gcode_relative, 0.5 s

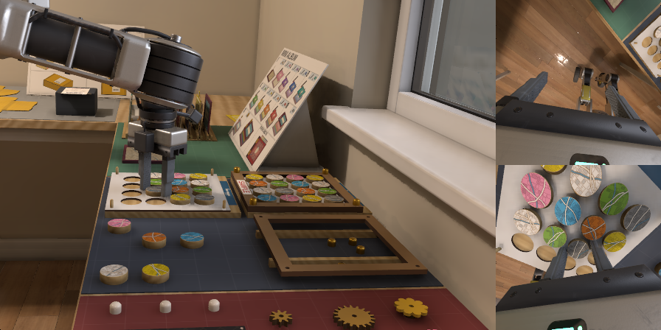R 439 -106 30, -1 0 -100, 28 -96 0, 45. L 324 240 249, 0 0 -100, 0 -100 0, 110. Base. Camera -91 -1027 384, 61 74 -27, 78 -62 7

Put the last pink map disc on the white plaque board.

T1 G91 G1 X-7.1 Y-5.3 Z18.9 A0.0 B0.0 C0.0 S45.2
